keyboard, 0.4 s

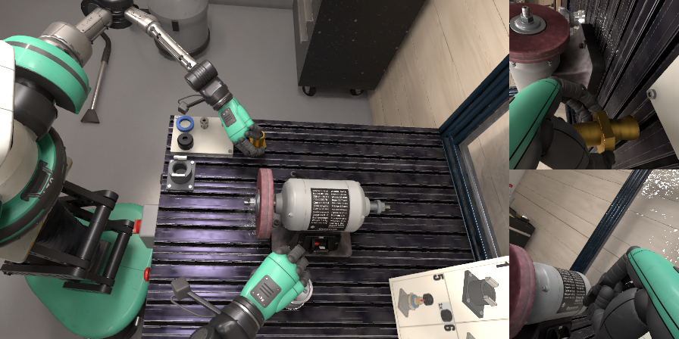R 114 664 177, 43 71 55, 53 -70 49, 0, tips 21 44 80, 18 48 125, 6 44 75, -10 40 66, -22 39 60. L 73 830 519, 71 70 8, -17 6 98, 45, tips 16 -16 124, 25 -78 126, 7 -75 125, -10 -43 56, -22 -42 51. Base. Camera 893, 7 88 46, 100 -8 0

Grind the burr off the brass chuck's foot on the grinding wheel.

L> f8 s1 x15 thumb -1 0 0
